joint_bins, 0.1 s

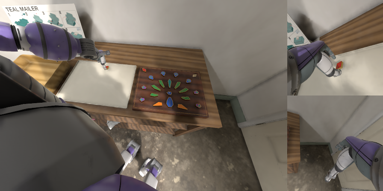R joints 115 94 -62 130 -100 84 -134, 401 -359 342, 1 0 -100, 99 -17 1, 96, tips 15 -12 123, 21 106 124, 4 106 125, -13 107 122. L joints 109 96 -119 107 32 -49 94, 369 547 41, 0 0 -100, -63 -77 0, 27, tips 15 -18 124, 15 -76 125, 6 -43 74, -10 -40 66. Torso joints 432. Base. Head 37 62. Camera 137 39 515, 38 29 -88, 61 -79 0

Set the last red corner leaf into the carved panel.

128 128 128 128 128 128 128 255 128 128 128 128 128 128 128 128 128 128 128 128 128 128 128 128 128 128 128 64 128 126 128 128 130 128 128 128 128 128 128 128 128 128 128 128 128 128
